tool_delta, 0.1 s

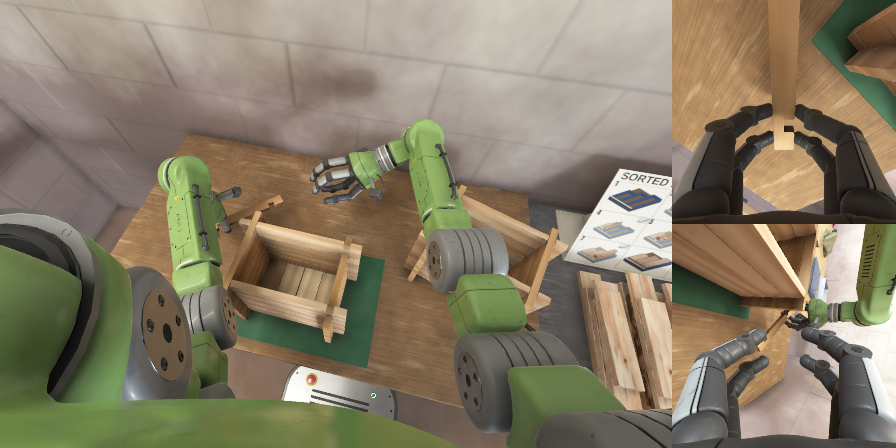R -33 607 443, -87 46 -18, -45 -89 -9, 38, tips 19 -27 147, 18 27 147, -18 27 147, -18 -27 146. L -323 739 423, -8 99 13, 44 15 -89, 19, tips 18 17 146, 18 -18 146, -18 -17 147, -18 18 146. Base. Head 13 60. Camera 845, 0 87 49, 100 0 0

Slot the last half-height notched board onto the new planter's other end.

R500500500500500500499t500500500i500500500m500500500r500500500 L530475488505505526485t500486494i500520492m500521491r500480492 B500500500
